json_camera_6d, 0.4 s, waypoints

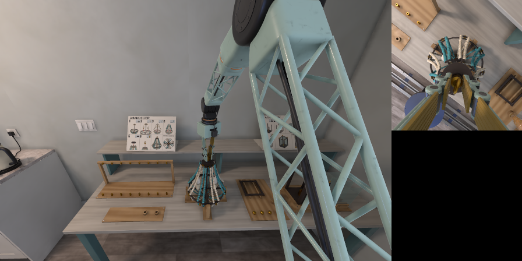R 78 169 849, 0 91 42, 85 -23 48, 25. Base. Camera 907, 0 -91 -42
{"arm": {"position": [0.078, 0.169, 0.849], "rotation": [-0.535, -0.354, 0.767, 0.845, -0.229, 0.483], "gripper": 0.025}, "base": [0.000, 0.000, 0.000]}

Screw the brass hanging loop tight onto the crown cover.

{"arm": {"position": [0.079, 0.169, 0.848], "rotation": [-0.377, -0.390, 0.840, 0.926, -0.164, 0.340], "gripper": 0.046}, "base": [0.000, 0.000, 0.000]}
